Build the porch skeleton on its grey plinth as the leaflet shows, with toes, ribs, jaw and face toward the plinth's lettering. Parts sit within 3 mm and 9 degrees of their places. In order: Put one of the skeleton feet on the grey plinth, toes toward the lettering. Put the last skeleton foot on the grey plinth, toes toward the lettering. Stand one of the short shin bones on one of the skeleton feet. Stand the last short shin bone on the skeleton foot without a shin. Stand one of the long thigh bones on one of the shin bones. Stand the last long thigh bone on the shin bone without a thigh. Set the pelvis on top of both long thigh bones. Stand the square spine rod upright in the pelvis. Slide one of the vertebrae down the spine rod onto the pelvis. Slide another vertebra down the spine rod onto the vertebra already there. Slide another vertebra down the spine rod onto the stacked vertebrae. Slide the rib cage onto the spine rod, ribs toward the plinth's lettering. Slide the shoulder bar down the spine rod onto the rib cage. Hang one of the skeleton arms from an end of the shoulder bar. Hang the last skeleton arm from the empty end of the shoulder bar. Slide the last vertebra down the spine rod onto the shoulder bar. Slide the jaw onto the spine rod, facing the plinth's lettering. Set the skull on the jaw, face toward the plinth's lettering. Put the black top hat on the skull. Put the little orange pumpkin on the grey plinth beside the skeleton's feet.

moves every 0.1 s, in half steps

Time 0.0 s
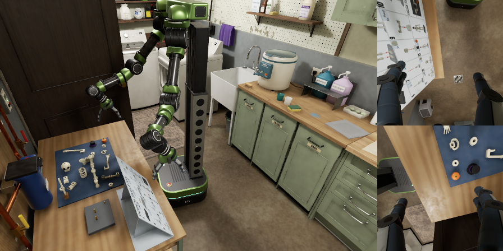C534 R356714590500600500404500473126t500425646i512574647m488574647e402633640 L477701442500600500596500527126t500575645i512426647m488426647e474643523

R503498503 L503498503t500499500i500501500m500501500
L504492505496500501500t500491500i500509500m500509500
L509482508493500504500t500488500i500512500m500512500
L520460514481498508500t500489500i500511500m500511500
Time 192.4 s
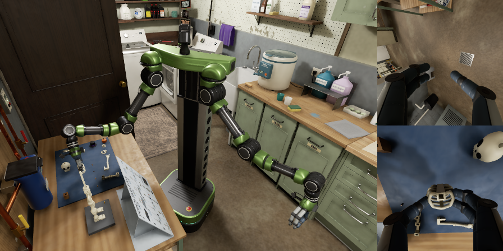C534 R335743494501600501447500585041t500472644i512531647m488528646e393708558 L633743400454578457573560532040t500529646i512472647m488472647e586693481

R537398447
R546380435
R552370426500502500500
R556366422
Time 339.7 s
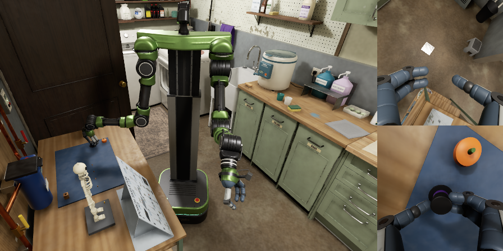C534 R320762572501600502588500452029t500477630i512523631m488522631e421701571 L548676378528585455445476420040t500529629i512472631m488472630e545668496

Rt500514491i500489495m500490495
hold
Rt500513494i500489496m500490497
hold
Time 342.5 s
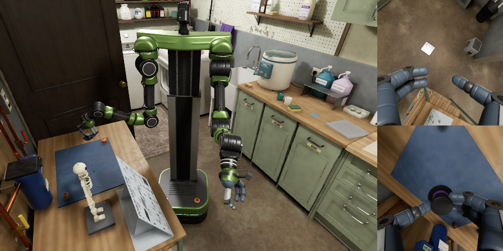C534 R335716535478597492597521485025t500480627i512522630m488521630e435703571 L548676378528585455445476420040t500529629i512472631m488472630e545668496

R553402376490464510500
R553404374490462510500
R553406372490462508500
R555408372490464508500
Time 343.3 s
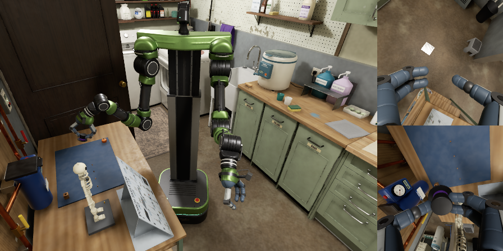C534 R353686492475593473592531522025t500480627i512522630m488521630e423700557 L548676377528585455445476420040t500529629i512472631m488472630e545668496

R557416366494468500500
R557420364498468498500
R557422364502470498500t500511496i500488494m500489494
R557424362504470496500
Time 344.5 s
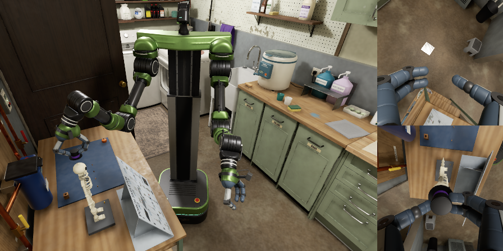C534 R380658423501600495576502565026t500479628i512522630m488521630e412661498 L548677377528585455445476420040t500529629i512472631m488472630e545668496

R511526480518496493500
R504514494
hold
hold
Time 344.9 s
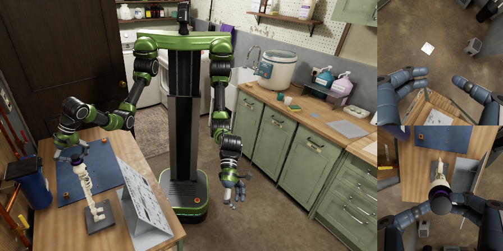C534 R381661421504600504575495566026t500479628i512522630m488521630e413657496 L548676378528585455445476420040t500529629i512472631m488472630e545669496

hold
hold
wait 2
R500500504
hold
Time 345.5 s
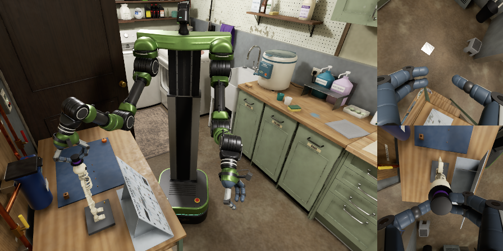C534 R381661420504600503575495566026t500479628i512522630m488521630e413658496 L548676377528585455445476420040t500529629i512472631m488472630e545669496

hold
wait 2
R502498506498500504500
R502500508498500506500
R504502508
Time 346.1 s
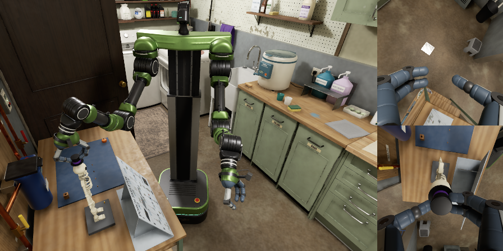C534 R381662421503600503575496566026t500479628i512522630m488521630e413659496 L548676377528585455445476420040t500529629i512472631m488472630e545669496

R502504506
R502506504
R502506502
R502508502
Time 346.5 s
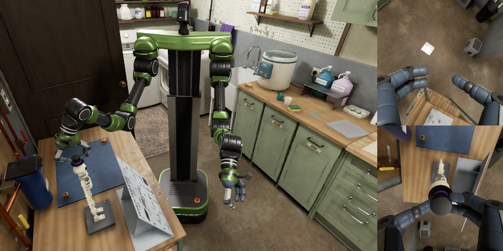C534 R381663421501600502575497566026t500479628i512522630m488521630e414660497 L548676377528585455445476420040t500529629i512472631m488472630e545669496

R502508502
R502510504
R502510504
R502510504
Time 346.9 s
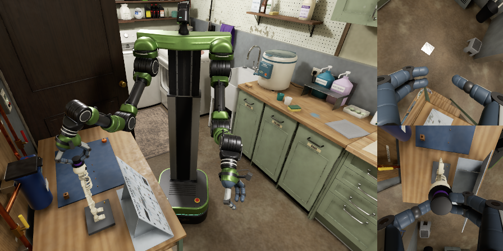C534 R381665421501600503575497566026t500479628i512522630m488521630e414661498 L548676377528585455445476420040t500529629i512472631m488472630e545669496

R500508502
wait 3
Rt500509496i500491496m500492496
Rt500503499i500497499m500497499
Rt500499500i500501500m500501500
Rt500498500i500502500m500502500
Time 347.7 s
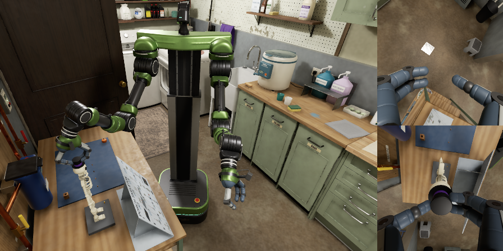C534 R381666421501600502575497566028t500478629i512523630m488522630e414661498 L548676378528585455445476420040t500529629i512472631m488472630e545668496

Rt500497500i500503500m500503500
Rt500496500i500504500m500504500
Rt500490500i500509500m500509500
R502498504t500492501i500506501m500507501
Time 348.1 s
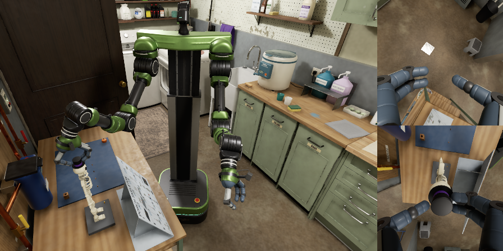C534 R381666421501600503575497566040t500471629i512529630m488528630e414661498 L548676377528585455445476420040t500529629i512472631m488472630e545668496

hold
Ri500501500
R502496502
R500486502
R500472502t500498501i500502501m500502501
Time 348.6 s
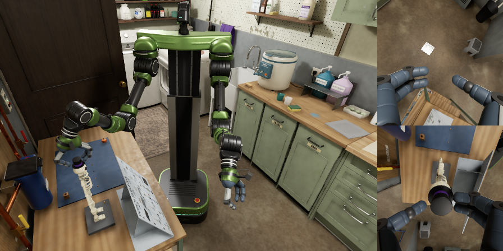C534 R381666421501600503575497566046t500468629i512531630m488531631e414661498 L548676377528585455445476420040t500529629i512472631m488472630e545669496

R500456504498502500500
R496448510494504500500
R489458528480512499500
R478478551466524495500
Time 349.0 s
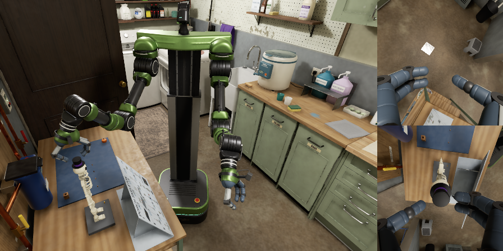C534 R381659422501600499576500565050t500466630i512533631m488533632e413659497 L548676377528585455445476420040t500529629i512472631m488472630e545669496

R463502583447542488500
R452516610433558483500
R443526630427568475500
R443530640427574467500
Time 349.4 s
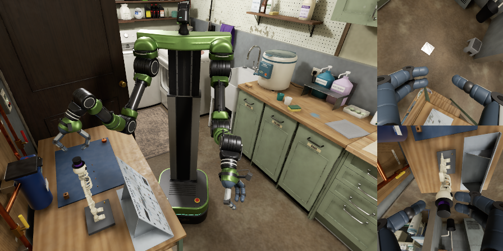C534 R373660437504593464592511538050t500466630i512533631m488533632e410677514 L548676377528585455445476420040t500529629i512472631m488472630e545669496

R444536644430576461500
R446540646432578457500
R448542644436580452500
R451544644438580450500
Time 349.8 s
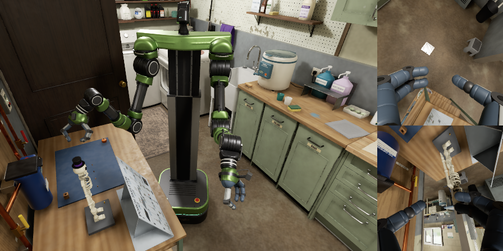C534 R364666460500571429600493493050t500466630i512533631m488533632e413694541 L548676378528585455445476420040t500529629i512472631m488472630e545668496

R453544640440580448500
R455546638440580448500
R457548634442582446500
R461550630442582446500
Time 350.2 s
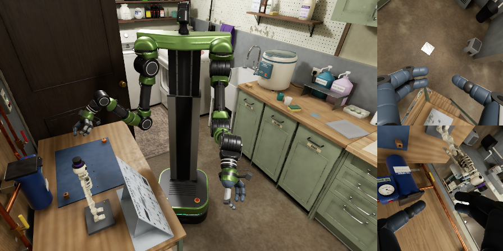C534 R355674482480545413580456459050t500466630i512533631m488533632e427702563 L548676378528585455445476420040t500529629i512472631m488472630e545668496

R465550625442582446500
R467552621442582448500
R471552619442584450500
R472554617442584450500
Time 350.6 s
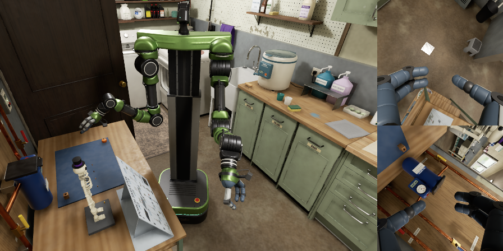C534 R349682502451527417539422451050t500466630i512533631m488533632e444702576 L548676378528585455445476420040t500529629i512472631m488472630e545668496

R474556615442584452500
R476558611440584452500
R478560607440586454500
R480562605438586456500
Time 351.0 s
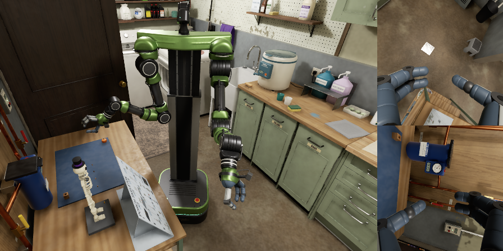C534 R344691521422520441495404474050t500466630i512533631m488533632e457700582 L548676378528585455445476420040t500529629i512472631m488472630e545668496

R482562601438586458500
R484564599436586460500
R488566597436586460500
R490566592437588462500
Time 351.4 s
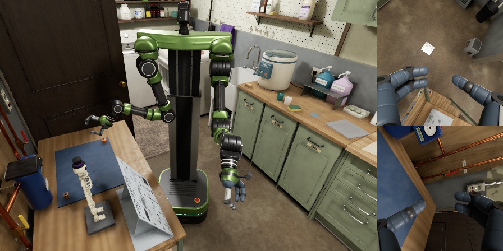C534 R340702538406525476470406518050t500466630i512533631m488533632e464698582 L548676378528585455445476420040t500529629i512472631m488472630e545668496

R491566588437588464500
R493566584437588464500
R495566582437588466500
R497566578437588468500
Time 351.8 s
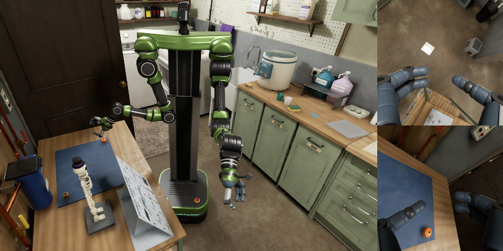C534 R339713553410542511474428564050t500466630i512533631m488533632e465698580 L548676377528585455445476420040t500529629i512472631m488472630e545668496

R501568576437590470500
R503568572435590470500
R505568568435590472500
R505566566435590472500
